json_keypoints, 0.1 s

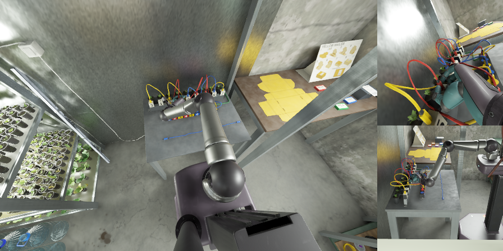R 755 57 99, 93 -7 -37, 0 -98 18, 2, tips 23 37 105, 18 62 109, 7 45 63, -10 43 55, -22 42 51. Base. Head -12 58. Camera 10 139 856, 52 -11 -85, -21 -98 0
{"arm": {"points": [643.9, 65.6, 142.8, 755.2, 68.2, 96.8, 755.2, 46.4, 100.8], "thumb": [23.3, 36.6, 105.4], "index": [17.8, 62.4, 108.8], "middle": [6.6, 44.9, 62.6], "ring": [-10.5, 43.4, 55.5], "little": [-22.2, 41.8, 50.5]}, "base": [0.0, 0.0, 0.000], "head": [-0.217, 1.013]}

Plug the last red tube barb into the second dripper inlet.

{"arm": {"points": [622.4, 67.3, 157.3, 734.4, 75.5, 111.6, 734.3, 42.5, 117.8], "thumb": [19.3, 26.6, 106.4], "index": [16.8, 68.4, 107.8], "middle": [6.6, 43.9, 69.6], "ring": [-9.5, 39.4, 59.5], "little": [-21.2, 38.8, 53.5]}, "base": [0.1, 0.1, 0.000]}
